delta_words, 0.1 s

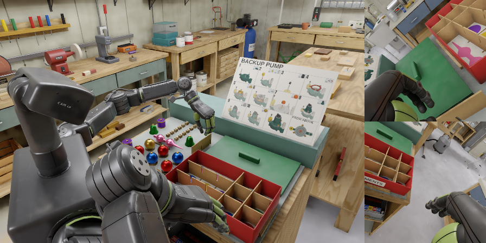R -3 406 304, 0 100 0, 87 0 49, 96, tips 15 -12 123, 21 106 124, 4 106 125, -13 107 122, -28 104 102. L 81 565 923, 8 99 -7, -75 11 65, 11, tips 15 -34 124, 24 -60 125, 6 -60 125, -10 -40 66, -22 -39 60. Base. Camera 1531, -1 48 87, 100 3 0

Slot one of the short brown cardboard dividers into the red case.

R right 0 tipaway 0 L down 23 near 1 close 1t499500500i500500500m500501500r500500500l500500500 B500500500
